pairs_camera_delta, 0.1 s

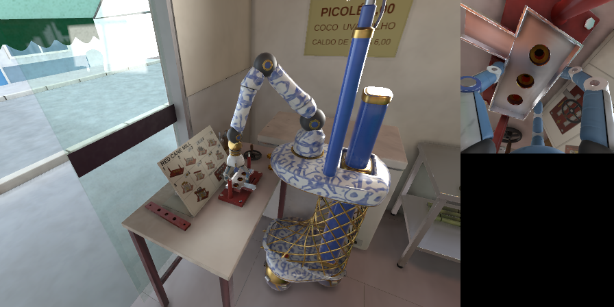R 31 125 1146, 4 85 53, -88 -22 42, 91, tips 0 -64 146, 41 24 147, -42 26 147. Base. Camera 772, -4 -85 -53

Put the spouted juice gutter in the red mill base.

position x=+0 y=+3 z=+2 rotation rx=-0.1 ry=+0.1 rz=-0.1 grip=-15 thumb thumb_x=-1 thumb_y=+31 thumb_z=-2 index index_x=-14 index_y=-20 index_z=-5 middle middle_x=+22 middle_y=-26 middle_z=-8 | base forward=+0 left=+0 turn_left=+0.0
